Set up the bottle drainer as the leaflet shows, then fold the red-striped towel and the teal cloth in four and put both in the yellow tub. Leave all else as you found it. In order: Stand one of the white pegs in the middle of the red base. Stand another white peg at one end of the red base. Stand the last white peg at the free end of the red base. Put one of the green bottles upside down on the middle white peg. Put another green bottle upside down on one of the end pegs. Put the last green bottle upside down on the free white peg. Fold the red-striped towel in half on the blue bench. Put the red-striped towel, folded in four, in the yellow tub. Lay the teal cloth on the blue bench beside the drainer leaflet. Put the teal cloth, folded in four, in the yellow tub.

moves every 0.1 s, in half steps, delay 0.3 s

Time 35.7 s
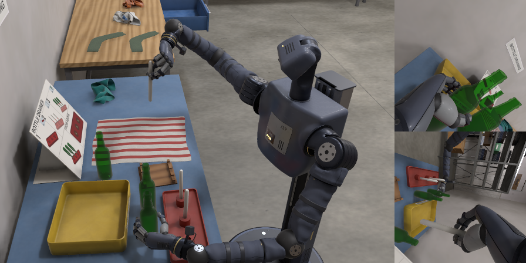C536 R455683594428555457552501414009t515533624i524558625m506556625r490543556l478542551e522702674 L458766488462500593593500538057t515491624i521419625m504419625r488419622l473421610e577771466

Lt501475496i500513499m500508499
Rt500509498i499496499m500495498 Li500514498
hold
hold
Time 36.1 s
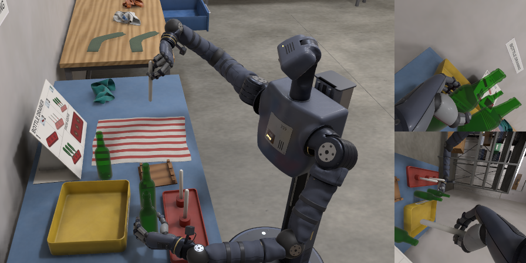C536 R455683594428555457552501414009t515533624i524558625m506556625r490543556l478542551e522702674 L458766488462500593593500538054t516488624i521419626m504418625r488419622l473420610e577771466

L500480500e500490486
L500456500
L500430498
R504500498498498500500 L504418498496502502500
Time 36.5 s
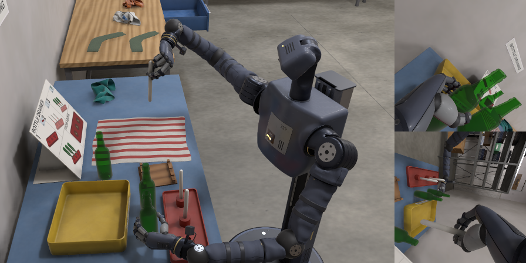C536 R455683594428555457552501414010t515533624i523558625m506556625r490543556l478542551e522702674 L458766488462500593593500538054t516488624i521419625m504419626r488419622l473420610e577771466

R505504479498496500500 L509414489485502508500
R507510457500494500500 L518422480471500514500
R511514426500492502500 L524434467460500519500
R514520404498488502500 L528448462450500522500
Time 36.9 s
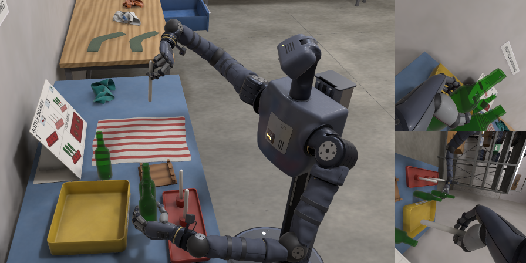C536 R455683593428554456553500415010t515533624i523558625m506556625r490543556l478542551e522702674 L459750487463502593593502537054t515488624i521419625m504419626r487419622l473420610e577766459

R517524389498486502500 L530452462447500525500
R518526385498486502500t500511497m500494497 L532452462449500524500
R520526385498486502500t501513496i499494498e443480461 L532454464449500524500e521466457
R520526383498484502500t501514495m499493496e440476455 L532454464447502525500e521464457
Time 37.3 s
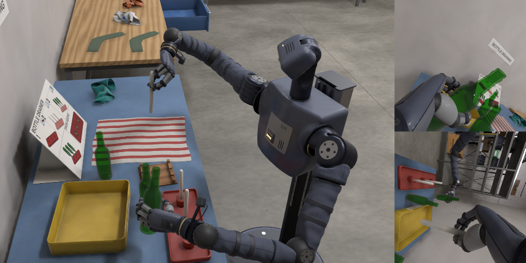C536 R458687576432553450559500419010t515533624i523558625m506556625r490543556l478542551e517700671 L464738480461527588591527532054t515488624i521419625m504419626r487419622l473420610e580760449

R520524383496484502500 L532454466447502525500
R518526383496486502500t501513496 L530452466449500524500
R518530385498488502500 L530456466449500524500
R522534386498490500500e441482427 L532456466449500524500
